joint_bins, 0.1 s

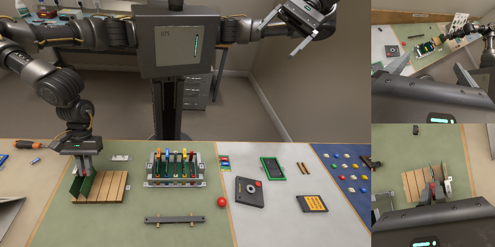R joints 112 59 -125 122 -63 -25 -18, 513 -417 101, 44 -12 -89, -25 -97 0, 11. L joints 108 57 -54 117 -70 33 -50, 452 198 471, 26 -77 -58, -79 -51 33, 110. Torso joints 740. Base. Camera 873 -222 639, -66 26 -71, 29 95 7

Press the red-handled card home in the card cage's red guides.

131 128 129 130 124 131 130 0 128 128 128 128 128 128 128 255 128 128 128 128
